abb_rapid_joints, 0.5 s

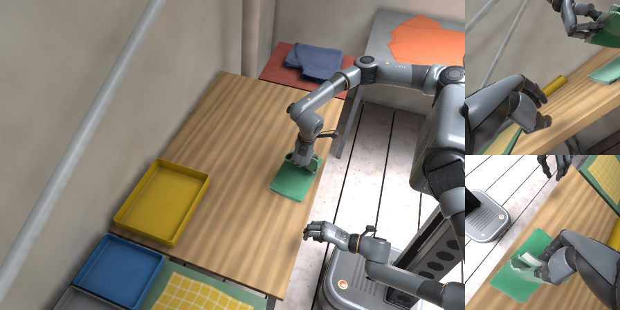R joints 75 27 -74 80 -103 83 155, 475 33 154, 7 -60 -80, 2 80 -60, 1, tips 16 31 124, 23 47 124, 6 49 125, -13 48 121. L joints -50 57 -15 120 -99 -34 141, 352 297 81, 65 3 -76, -76 -3 -65, 25, tips 17 -26 123, 25 -68 124, 6 -68 124, -14 -67 121. Torso joints 711. Base. Camera 326 991 1234, 29 -59 -75, -90 -43 0
T_ROB_R: MoveAbsJ [75.3,27.1,-73.5,79.8,-103.3,83.1,155.3], vmax, fine, tool0;
T_ROB_R: g_MoveTo 0.6;
T_ROB_R: Set_thumb [16.1,31.1,124.1];
T_ROB_R: Set_index [23.5,47.1,123.8];
T_ROB_R: Set_middle [5.6,49.4,125.3];
T_ROB_R: Set_ring [-12.6,47.8,121.3];
T_ROB_L: MoveAbsJ [-50.4,56.7,-14.5,119.9,-98.8,-34.1,141.2], vmax, fine, tool0;
T_ROB_L: g_MoveTo 25.3;
T_ROB_L: Set_thumb [16.8,-26.1,123.2];
T_ROB_L: Set_index [25.4,-67.9,124.5];
T_ROB_L: Set_middle [5.6,-67.9,124.2];
T_ROB_L: Set_ring [-14.4,-67.4,121.0];
Set_torso [710.8];
Set_base [0.0,0.0,0.0];

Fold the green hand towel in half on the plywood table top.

T_ROB_R: MoveAbsJ [70.8,41.0,-67.1,91.2,-97.7,79.5,151.5], vmax, fine, tool0;
T_ROB_R: g_MoveTo 0.2;
T_ROB_R: Set_thumb [20.1,63.4,110.6];
T_ROB_R: Set_index [22.6,31.3,115.7];
T_ROB_R: Set_middle [5.6,38.3,119.3];
T_ROB_R: Set_ring [-13.1,48.0,121.1];
T_ROB_L: MoveAbsJ [-50.4,56.6,-14.5,119.9,-98.7,-34.1,141.0], vmax, fine, tool0;
T_ROB_L: g_MoveTo 25.4;
T_ROB_L: Set_thumb [16.8,-26.2,123.1];
T_ROB_L: Set_index [25.6,-68.3,124.3];
T_ROB_L: Set_middle [5.6,-68.3,124.1];
T_ROB_L: Set_ring [-14.4,-67.0,120.7];
